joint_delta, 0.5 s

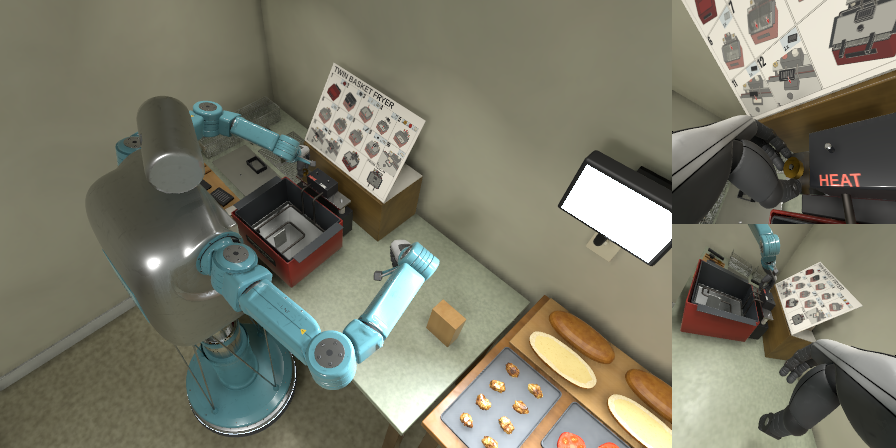R joints 76 91 -67 103 115 -66 -41, 401 -420 1133, 0 0 -100, 64 76 0, 58, tips 15 10 124, 21 84 125, 4 83 125. L joints 78 27 -90 95 40 -95 106, 532 153 990, 0 0 -100, -80 -60 0, 27, tips 13 -25 123, 21 -71 125, 4 -61 123. Torso joints 397. Base. Camera -139 -799 2139, 41 47 -78, 75 -66 -1

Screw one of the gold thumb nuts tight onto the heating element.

R500500500500500500500501t500500500i500500500m500500500 L501498499498501500500502t502498501i500503500m500490502 B500500500
